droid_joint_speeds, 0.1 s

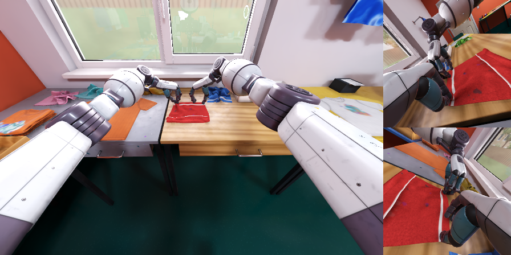R joints 119 11 -78 28 110 -69 -62, 1022 -48 781, 0 3 -100, 31 95 2, 40, tips 21 28 153, 30 88 154, 6 88 155. L joints 111 18 -59 33 111 -71 -74, 1017 100 782, 8 -29 -95, -23 93 -30, 0, tips 15 -50 151, 27 -60 154, 5 -61 153. Torso joints 266. Base. Head 0 42. Camera 264 0 1221, 74 0 -67, 0 -100 0

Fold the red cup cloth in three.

[0.00, -0.04, 0.01, -0.05, 0.00, 0.00, -0.02, 0.75, 0.000, 0.010, 0.000, 0.000, 0.000, 0.000, 0.000, 0.000, 0.000, 0.00, -0.01, 0.00, -0.02, 0.00, 0.00, -0.01, 1.00, 0.000, 0.000, 0.000, 0.000, 0.000, 0.000, 0.000, 0.000, 0.000, 0.000, 0.000, 0.000, 0.00, 0.00, 0.00]
